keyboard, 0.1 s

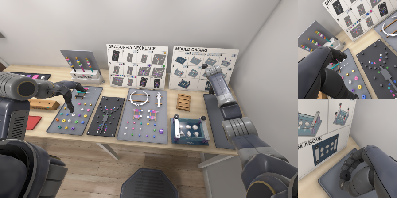R 435 594 512, 1 100 1, 96 -1 28, 19, tips 15 28 124, 24 61 125, 6 63 125, -10 41 57, -21 41 51. L -333 434 327, 0 100 0, -9 0 -100, 96, tips 15 12 123, 21 -106 124, 4 -106 125, -13 -107 122, -28 -104 102. Base. Camera 664, 0 80 61, 100 0 0

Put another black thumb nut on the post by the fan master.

R> r14 x15 thumb -1 2 0 ring 0 1 -1
